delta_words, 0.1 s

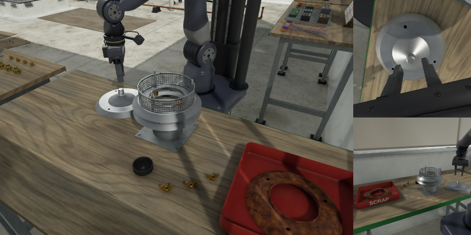R -203 386 773, 0 100 0, 12 0 -99, 38. Base. Camera 507, 0 60 80, 100 0 0

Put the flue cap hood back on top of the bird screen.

R left 9 down 28 away 5 ccw 1 B500500500
